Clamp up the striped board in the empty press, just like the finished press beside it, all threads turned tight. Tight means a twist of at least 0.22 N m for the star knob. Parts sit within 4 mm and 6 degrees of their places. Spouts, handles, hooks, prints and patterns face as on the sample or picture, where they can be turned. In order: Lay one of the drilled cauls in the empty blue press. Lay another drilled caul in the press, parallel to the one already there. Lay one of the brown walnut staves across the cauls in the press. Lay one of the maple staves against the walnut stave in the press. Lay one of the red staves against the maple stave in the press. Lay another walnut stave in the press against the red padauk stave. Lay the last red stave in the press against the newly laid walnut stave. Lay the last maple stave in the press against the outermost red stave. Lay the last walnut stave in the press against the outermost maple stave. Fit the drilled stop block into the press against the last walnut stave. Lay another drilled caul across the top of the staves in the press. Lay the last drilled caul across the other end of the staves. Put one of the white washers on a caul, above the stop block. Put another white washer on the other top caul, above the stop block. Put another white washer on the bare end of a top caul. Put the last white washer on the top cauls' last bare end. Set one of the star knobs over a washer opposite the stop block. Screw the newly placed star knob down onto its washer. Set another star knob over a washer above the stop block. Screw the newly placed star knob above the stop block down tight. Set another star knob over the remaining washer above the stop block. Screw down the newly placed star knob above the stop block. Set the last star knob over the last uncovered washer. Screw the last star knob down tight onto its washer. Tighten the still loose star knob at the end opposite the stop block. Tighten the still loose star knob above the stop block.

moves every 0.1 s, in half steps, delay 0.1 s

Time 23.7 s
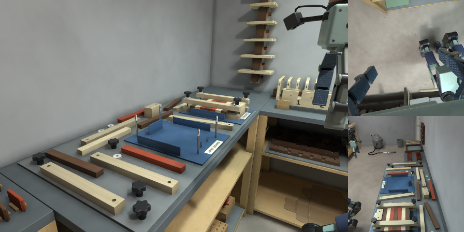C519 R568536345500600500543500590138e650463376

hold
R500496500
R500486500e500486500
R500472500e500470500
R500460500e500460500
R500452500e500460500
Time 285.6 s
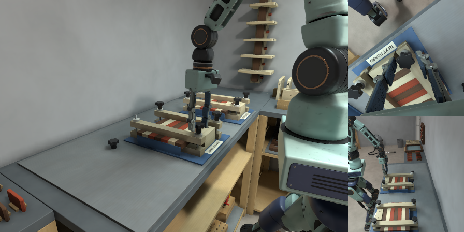C519 R520570424497600500430498428050e570432394

hold
hold
R500500500500504500460
R500500500500510500460
R500500500500524500460
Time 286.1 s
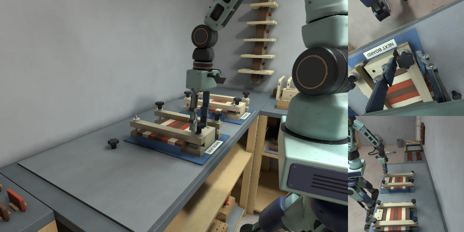C519 R520570424497600500433498426050e570432395

R500500500498544501500
R500500500498572501500
R500500500498594501500
R500500500497602499500
R497502499496608500460
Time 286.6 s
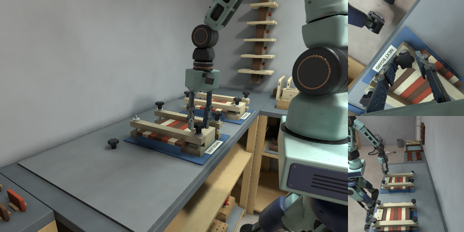C519 R520570424497600501402497481041e569432392

R497502499496606502490
R497502499496606502490
R497502497496606502490
R495502498496608502500
R495502498494608502500
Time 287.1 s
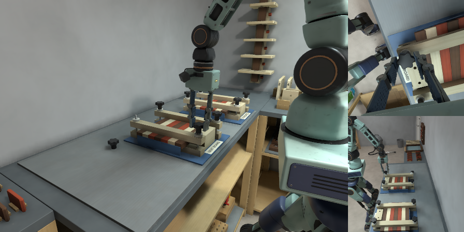C519 R520570424498600501431498572040e567432390

R496502500494608502500
R496500500494606502500
R496500500494606500500
R494500500492606501500
R494500500493608503500
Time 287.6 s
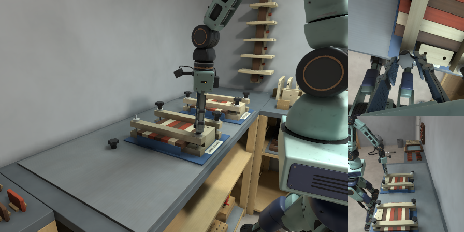C519 R520570424498600502515498599040e565432388

R494500500493606503500
R494500502493604505500
R496500502493606505500
R496500502496608506500
R496500502496608506500
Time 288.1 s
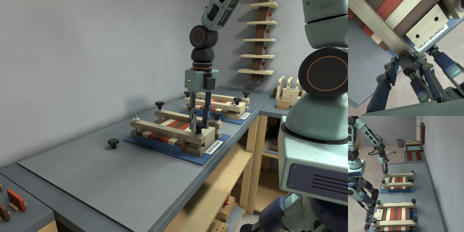C519 R520570424499600501595500530040e563432386

R496500502496608506500
R496500502496606506500
R496500502498606505500
R498500501498606505500
R498500501497608503500
